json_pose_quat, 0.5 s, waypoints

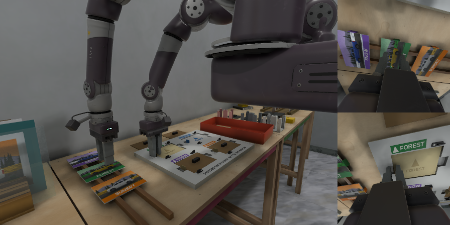R 421 95 29, -1 0 -100, 0 -100 0, 14. L 465 261 47, -1 -1 -100, -100 0 1, 34. Base. Camera -60 475 300, 71 -67 -20, -69 -72 -3
{"right": {"position": [0.421, 0.095, 0.029], "rotation": [0.001, 1.000, -0.002, -0.004], "gripper": 0.014}, "left": {"position": [0.465, 0.261, 0.047], "rotation": [0.004, 0.707, -0.707, 0.000], "gripper": 0.034}, "base": [0.000, 0.000, 0.000]}

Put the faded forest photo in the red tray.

{"right": {"position": [0.421, 0.095, 0.032], "gripper": 0.000}}
